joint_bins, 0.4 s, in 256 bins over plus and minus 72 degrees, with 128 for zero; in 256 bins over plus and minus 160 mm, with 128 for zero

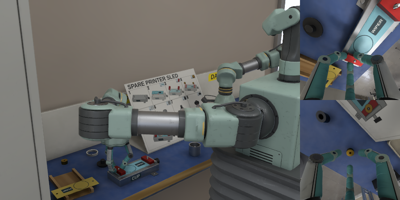R joints 105 57 -116 117 -115 89 -65, 429 -298 45, 0 0 -100, 12 -99 0, 49, tips 0 -33 147, 28 16 147, -28 16 147. L joints 95 50 -103 105 -119 100 -103, 478 283 47, -3 3 -100, -58 -81 0, 20, tips 0 19 146, 15 -9 145, -15 -8 145. Torso joints 349. Base. Camera -401 982 672, 67 -67 -32, -70 -71 -1

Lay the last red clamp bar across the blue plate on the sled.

128 128 128 128 128 128 128 62 128 134 127 122 124 126 134 124 126 128 128 128 128 128 128 128 41 128 139 132 139 122 133 115 119 135 128 128 128 128
